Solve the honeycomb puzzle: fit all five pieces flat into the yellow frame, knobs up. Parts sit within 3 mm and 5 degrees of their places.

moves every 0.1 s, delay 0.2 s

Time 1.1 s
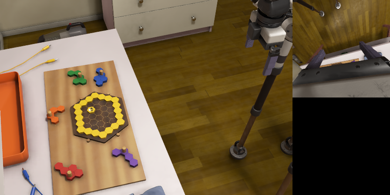C548 R574676444500600500521500402110e546639527

hold
B504500500
B514499500
B528499500
B542498500
B554498500
B561497500
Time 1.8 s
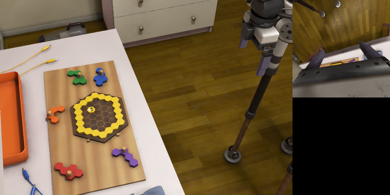C548 R565676442500600500521500402110e536639525

B564497499
B564497499
B560497500
B553498500
B542498500
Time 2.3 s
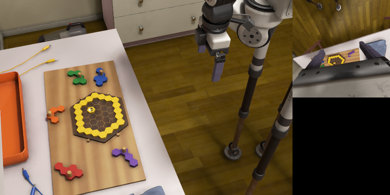C548 R533676437500600500521500402110e504639520

B529499500
B514499500
hold
hold
hold
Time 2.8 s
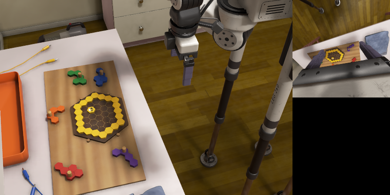C548 R519676435501600500521500402110e491639518

hold
hold
hold
R497504499500504500460
R493510497500510500460
R484522493500522500460
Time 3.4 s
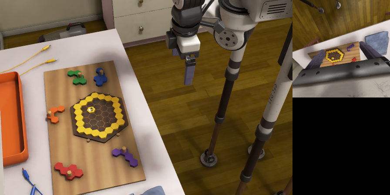C548 R520676435500600500521500402110e491639518

R475534490500533500500e496509501
R469541487500541500460e493513499
R467543486499544500460e489520495
R466543486499546501460e491515495
R466544486499547501471e488521492
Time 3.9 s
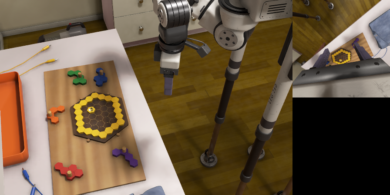C548 R509691431501600500470501405064e489643518

R465544486500547501500e487523490
R465544485500546501500
R466544485500546501500
R466544485499546501500
R467544486499545501500
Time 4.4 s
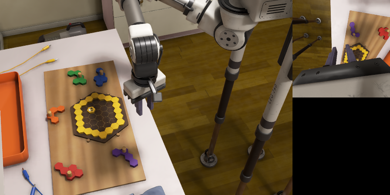C548 R490716423500600501407501464028e484651513

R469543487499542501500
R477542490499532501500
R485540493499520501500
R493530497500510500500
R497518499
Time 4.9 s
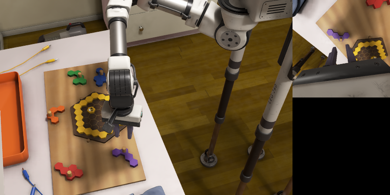C548 R478736418500600500403500523028e480659506

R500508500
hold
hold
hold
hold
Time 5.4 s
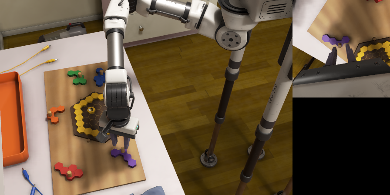C548 R477743417500600501404500529028e479661505

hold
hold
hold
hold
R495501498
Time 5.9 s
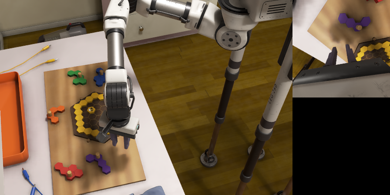C548 R477743417500600500404500529028e479661505

R489502496
R482502494
R478503493
R478506493
R481510494
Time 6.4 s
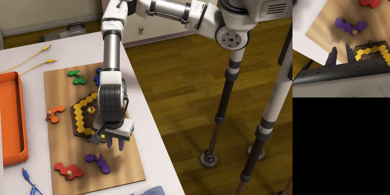C548 R470744415500600501404500529028e478663503

R488513496
R495514498
R499511500
R500507500
hold
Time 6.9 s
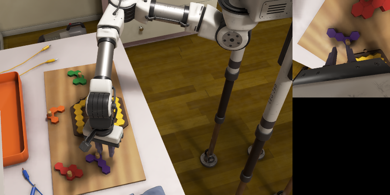C548 R465750413500600501404500529028e477667500

hold
R500500500499500500472
hold
hold
hold
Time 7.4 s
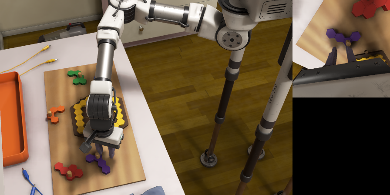C548 R465750413500600500404500529028e477667500

hold
hold
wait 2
R500493500500500500528
R499486500500501500500
R494482499500505500500
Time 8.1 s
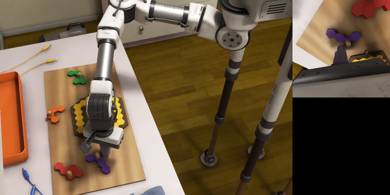C548 R465750413500600500404500529000e477667500

R489485497500509500500
R485491495500511500500
R485497495500511500500
R490500497500507500500
R496501499500503500500
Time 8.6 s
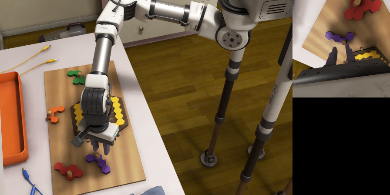C548 R459744412500600500409500542028e477664499

hold
hold
hold
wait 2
R500506500
R500511500
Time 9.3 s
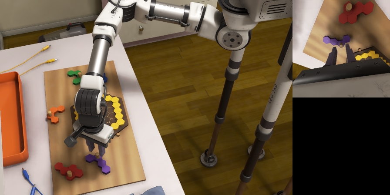C548 R458744412500600500411500545028e477664498

R500515500
R500514500
R500511500
R500505500
R500502500
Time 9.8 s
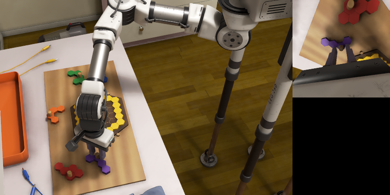C548 R458750412500600500410500545028e476667498

hold
R500500500500500500472
hold
hold
hold
hold
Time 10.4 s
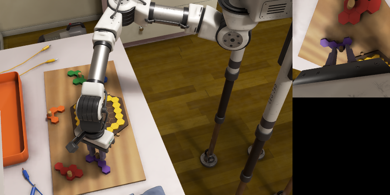C548 R458750412500600500410500545023e476668498

hold
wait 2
R500493500
R499485502500498500500
R497472511500490500500
R493466522501479500500
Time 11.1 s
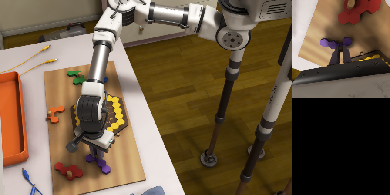C548 R458748412500600500410500544012e477666498

R489473534501467500500
R486486544501458500500
R483496549500453500500
R483499550500451499500
R483501550501451500500
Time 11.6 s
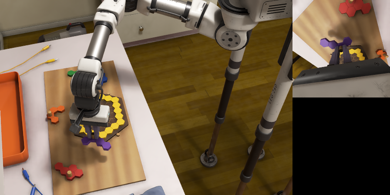C548 R452737430500600500401500486012e482662514

R483501549501451500500
R483501549501452500500
R484502548501453500500
R486511540501461500500
R490519529501471500500
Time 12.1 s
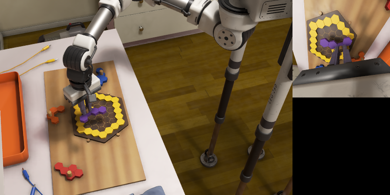C548 R445737452500600500439500421012e490665532

R494520516500483500500
R498515506500493500500
R500508501
hold
hold
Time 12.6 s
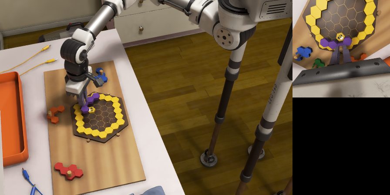C548 R441745463500600500471500404012e492670536

R500500500
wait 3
R500501499
R499502497
R498503497
R499504498
R500504499
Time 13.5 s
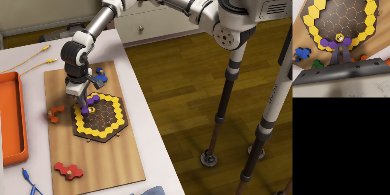C548 R441746462500600500471500404012e492670535

R500504500
R500504500
R500504500
R500503500
R500502500
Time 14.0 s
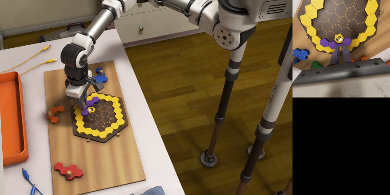C548 R441748462500600500471500404012e491671535

hold
hold
R500501500500500500510
R500501500500500500508
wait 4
R500497500
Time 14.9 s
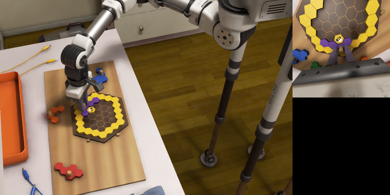C548 R441749462500600500471500404020e491671535

R500491500
R499485500
R496483499500501500500
R488486496500505500508
R476492493500510500500
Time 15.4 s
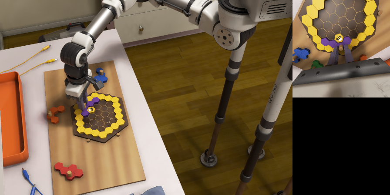C548 R441745462500600500471500404020e492669535

R465498490500514500500
R457500488500516500500
R455500487500517500500
R457500487499517500500
R465502490499514501500
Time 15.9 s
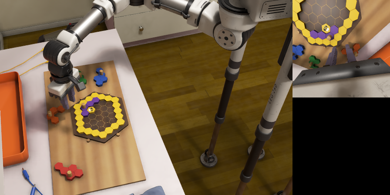C548 R425742457500600500451500413028e484670522

R477505493500509501500
R488506497
R495504499
R498502500500501501500
hold
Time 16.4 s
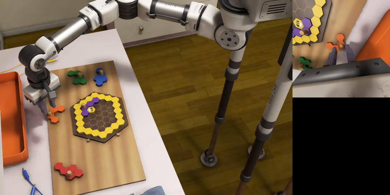C548 R412744454500600500437500422028e480673513

R500500500500500500500
hold
R500500500
hold
hold
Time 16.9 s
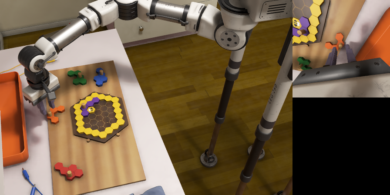C548 R412744454500600500437500422028e480673513

R500506501
R501512502
R500515502
R500514501
R500510500
R500505500
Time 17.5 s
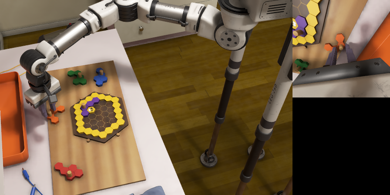C548 R412749454500600500437500422028e480675513

hold
R500501500
R500501500500500500472
R500500500
hold
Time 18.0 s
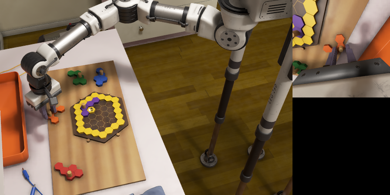C548 R412751454500600500437500422028e480676513

hold
hold
hold
hold
hold
hold
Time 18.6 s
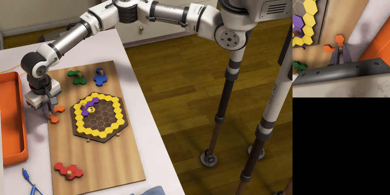C548 R412751454500600500437500422012e480676513

hold
R500494500
R502486500500501500500
R509473502500504500500
R519464505500507500500
R531467509500512500500
R541476511500516499500
R546488513500518499500e519488535
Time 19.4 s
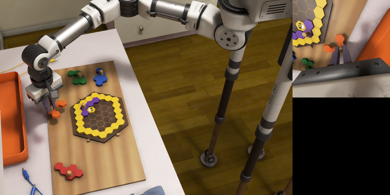C548 R417739456499600500432500427012e483668520

R548497513500519499500
R548504513500519499500
R546509513500519499500
R540518511500516500500
R531525509500513500500
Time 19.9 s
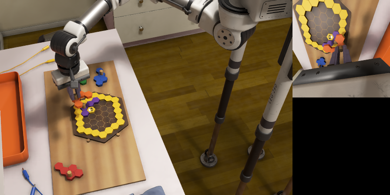C548 R441735462500600500412500453012e494663537

R519523505500508499500
R508515502
R502507500
R500503500
hold
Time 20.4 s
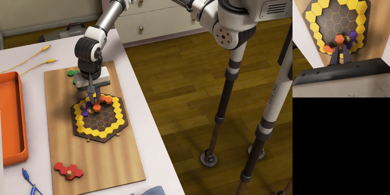C548 R452744465500600500405500467012e497665541

hold
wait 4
R501501500500501500500
R501502500
R501504500
R500505500
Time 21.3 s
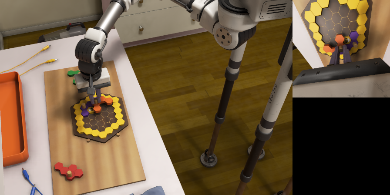C548 R452745465500600500405500468012e497666541

R500506500
R500505500
R500506500
R500505500
hold
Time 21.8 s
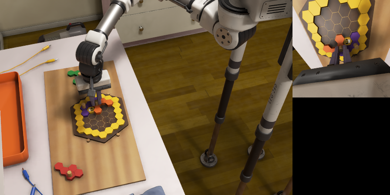C548 R452748465500600500405500468012e496667541

hold
R500501500500500500510
R500501500500500500508
hold
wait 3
R500496500
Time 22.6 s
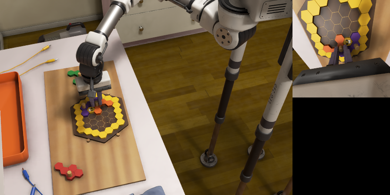C548 R452748465500600500405500468020e496667541

R500490500
R499486502
R498485505
R493488513500500500508
R487493525
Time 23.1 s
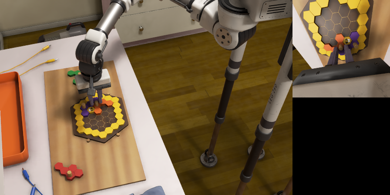C548 R452744465500600500405500468020e497665542

R481498536
R477500543
R476500546
R476500547
R477500545
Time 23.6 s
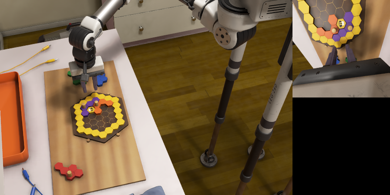C548 R444742481500600500405500468028e504665548

R478501542
R482503533
R489506521
R494506510
R498504504
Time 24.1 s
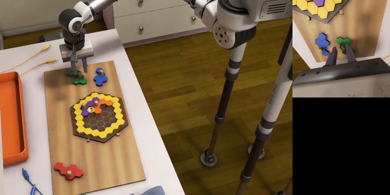C548 R433743501500600500405500468028e507667552

hold
hold
hold
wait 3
R500505499
R500511499
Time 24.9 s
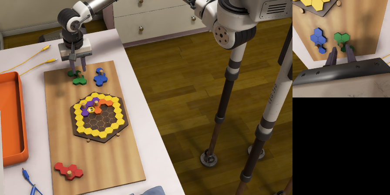C548 R432744503500600500405500468028e507668552

R500514499
R500513499
R500509499
R500505500
hold
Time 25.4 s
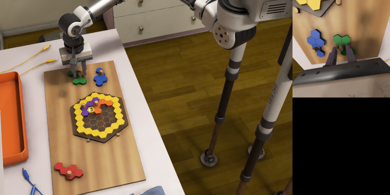C548 R432750502500600500405500468028e506670551

hold
R500500500500500500472
hold
hold
hold
hold
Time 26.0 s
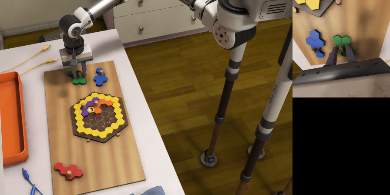C548 R432750502500600500405500468013e506671551

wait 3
R501493499
R503484496500501500500
R510471486500503500500
R518463474500505500500
R526468463500506500500
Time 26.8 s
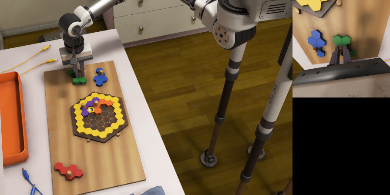C548 R433746501500600500405500469012e507667552

R531479457500507500500
R533491454500508499500
R534497453499508499500
R533500453499508500500e489498489
R533501454500508500500
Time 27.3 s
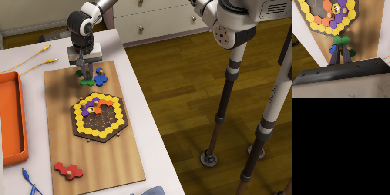C548 R447734481500600501402500481012e505659548

R532503455500508500500
R531506457500508500500
R524516467499506500500
R515524478499504500500
R507523489
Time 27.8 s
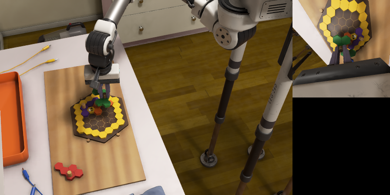C548 R464736458500600501400500495012e497658539

R502516496
R500508500
R500503501
hold
hold
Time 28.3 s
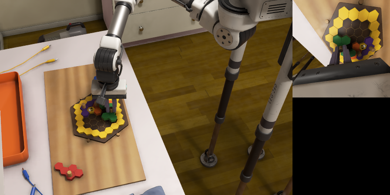C548 R467744454500600500400500497012e495662538

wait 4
R500500501
R500501501
R500504501
R500505500
R500506500
R500505500
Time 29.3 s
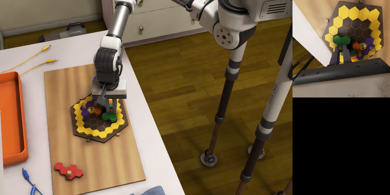C548 R467746455500600500400500497012e495662538

R500506500
R500504500
R500502500
hold
hold
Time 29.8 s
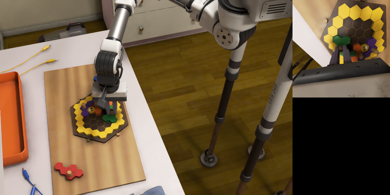C548 R467748455500600500400500497012e494664538

R500500500500500500510
R500500500500500500508
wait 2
R500496500
R500489500
R499484503
